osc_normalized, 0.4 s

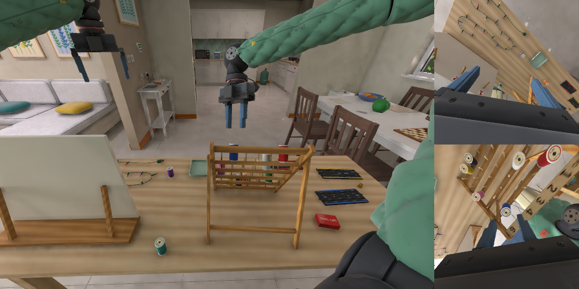R 534 -324 1150, -43 25 -87, -87 -38 32, 44. L 838 6 1277, 0 0 -100, 0 -100 0, 110. Base. Camera 142 -45 1373, 75 -40 -53, -47 -88 0

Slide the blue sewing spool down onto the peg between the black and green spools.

[-0.042, 0.032, -0.096, 0.003, -0.004, -0.011, 0.20, 0.000, -0.004, 0.000, 0.000, 0.000, 0.000, -1.00, 0.000, 0.000, 0.000]
